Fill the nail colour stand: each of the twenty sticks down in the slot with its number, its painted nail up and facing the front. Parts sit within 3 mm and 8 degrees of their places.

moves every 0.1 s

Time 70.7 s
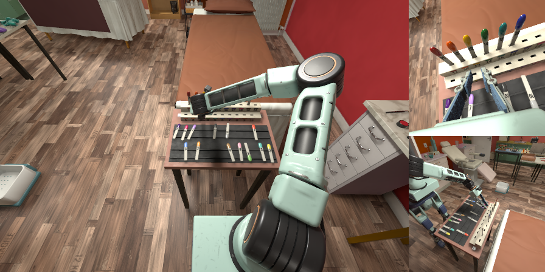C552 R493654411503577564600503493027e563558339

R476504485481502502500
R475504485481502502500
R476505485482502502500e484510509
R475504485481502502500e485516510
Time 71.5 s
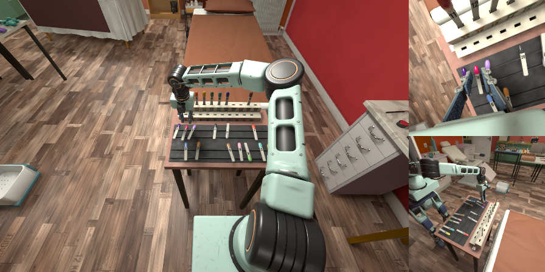C552 R471657398499599513599503485027e546567347

R475507486482502502500
R477510487482502502500
R479513488481502502500
R484514491483502502500
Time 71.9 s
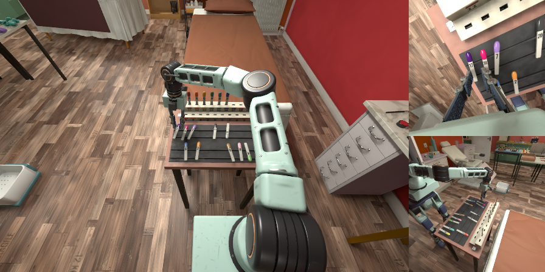C552 R461661393496599485598501482027e532577350

R490512495486501502500
R495508498490501501500
R498504499
R500502500
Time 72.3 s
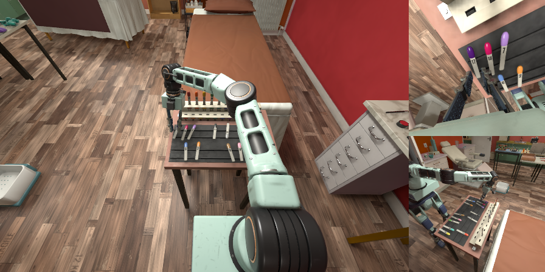C552 R458665391494595470598500480027e524585350

hold
hold
hold
hold
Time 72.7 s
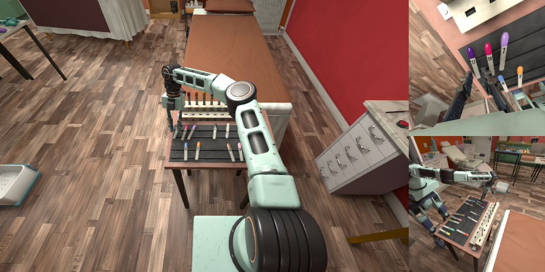C552 R458665391494595471598500480027e524585350

R499506500
R499512500501501500500
R499513500
R500509501500500501482
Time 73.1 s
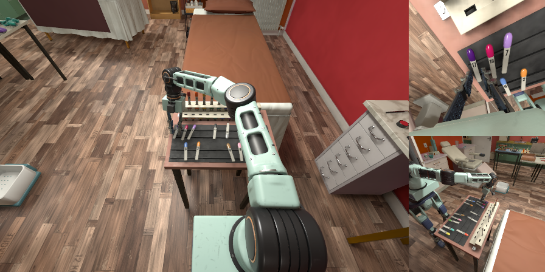C552 R458670391493596471598501480026e524586350

R500505501
R500503500500500500500
hold
hold
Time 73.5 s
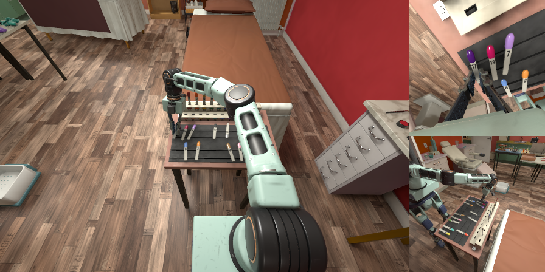C552 R457670391493595471598501480013e523587351

R501501500500500500495
hold
hold
R500495500503500499500
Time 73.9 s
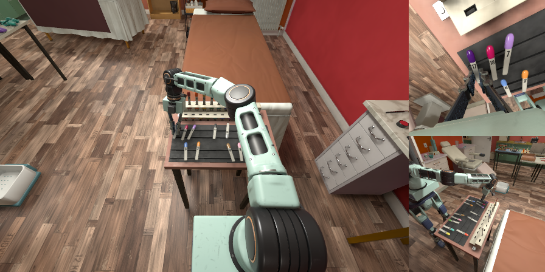C552 R458670391493596471598501480013e524587350

R502489500506500499500
R508480503511499499500e524478500
R516475506515499499500e534472498
R526476509516498499500
